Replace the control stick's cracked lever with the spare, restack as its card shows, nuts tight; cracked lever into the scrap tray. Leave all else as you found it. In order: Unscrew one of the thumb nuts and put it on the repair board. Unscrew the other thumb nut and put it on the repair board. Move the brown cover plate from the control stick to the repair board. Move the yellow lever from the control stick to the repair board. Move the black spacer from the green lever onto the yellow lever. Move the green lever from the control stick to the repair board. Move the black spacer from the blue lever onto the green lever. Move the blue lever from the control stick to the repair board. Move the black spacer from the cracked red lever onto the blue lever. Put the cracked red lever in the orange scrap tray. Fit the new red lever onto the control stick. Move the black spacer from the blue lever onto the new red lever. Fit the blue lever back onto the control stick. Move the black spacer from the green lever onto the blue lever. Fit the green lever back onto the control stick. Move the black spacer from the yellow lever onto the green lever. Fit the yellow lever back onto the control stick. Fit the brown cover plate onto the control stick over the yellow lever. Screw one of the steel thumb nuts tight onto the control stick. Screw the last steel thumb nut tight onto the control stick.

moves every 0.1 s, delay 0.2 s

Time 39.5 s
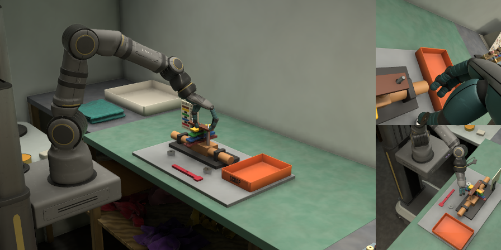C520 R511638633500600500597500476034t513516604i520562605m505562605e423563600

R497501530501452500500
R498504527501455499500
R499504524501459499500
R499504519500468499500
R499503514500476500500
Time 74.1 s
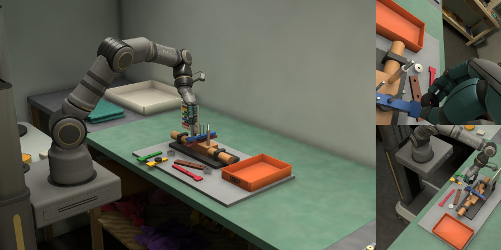C520 R499642647500600500522500402018t514523605i520554606m505553606e445576613

R450536500500478501500
R451535500500478501500
R452534500500479501500
R456532500500480501500
R465529500500484501500
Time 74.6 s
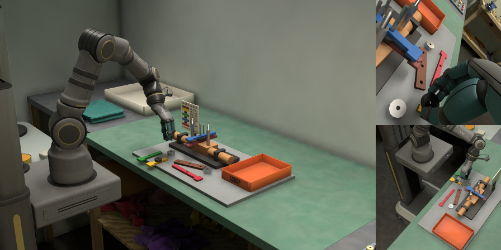C520 R478656647500600500552500414018t513523605i520554606m505553606e433568609

R475526500500489500500t500510497i499494498m500495498e502501503
R486522500500494500500t500504499i500498499m500498499
R494517500t500499500i500501500m500501500
R499511500i500502500m500501500
R500505500t500499500i500502500m500502500
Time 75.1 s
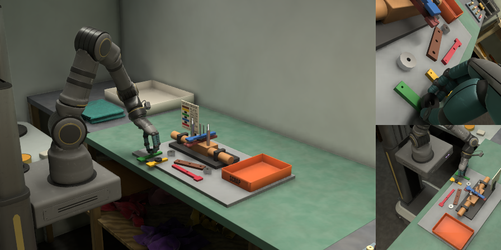C520 R466668647500600500567500426020t513522605i520554605m505554606e430567610

Rt500498500i500503500m500502500
Rt500495500i500506500m500507500
Rt500494500i500506500m500507500
Rt500496500
hold
